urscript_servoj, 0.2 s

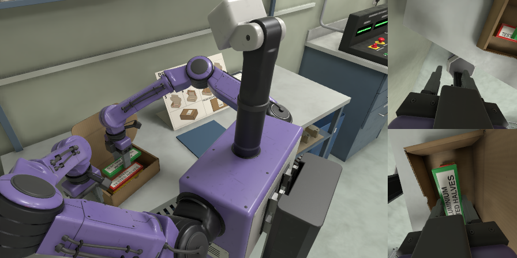R joints 112 7 56 76 -37 -79 -8, 542 -7 111, 1 0 -100, 100 -6 1, 44. L joints 152 39 26 122 -35 -71 65, 423 221 177, -1 0 -100, -1 -100 0, 49. Torso joints 789. Base. Camera -123 469 856, 45 -65 -61, -83 -56 -1
servoj([1.9464, 0.1172, 0.9716, 1.3303, -0.6472, -1.3780, -0.1327]) # right
rq_move(135) # right
servoj([2.6606, 0.6830, 0.4599, 2.1255, -0.6147, -1.2327, 1.1413]) # left
rq_move(121) # left
set_torso([0.789])
set_base([0.000, 0.000, 0.0000])

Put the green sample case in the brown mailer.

servoj([1.8937, 0.0917, 0.9471, 1.3044, -0.6875, -1.3239, -0.1478]) # right
rq_move(162) # right
servoj([2.6588, 0.6824, 0.4604, 2.1234, -0.6140, -1.2330, 1.1403]) # left
set_base([0.000, 0.000, -0.0001])
